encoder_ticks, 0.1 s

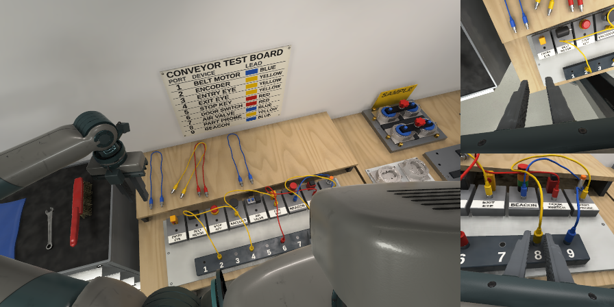R joints -6 37 -88 125 -63 -98 97, 258 -178 914, 84 -18 -51, -20 -98 0, 23. L joints 117 65 -121 126 102 -85 47, 428 361 1209, -16 3 -99, -17 -99 0, 30. Torso joints 934. Base. Camera 78 122 1861, 54 -7 -84, -23 -97 -6
1984,2464,1041,3473,1326,928,3147,23,3377,2786,676,3484,3212,1081,2584,30,934,0,0,2048

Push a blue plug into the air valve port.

1973,2462,1036,3479,1303,920,3141,23,3377,2786,676,3485,3212,1081,2584,30,934,0,0,2048
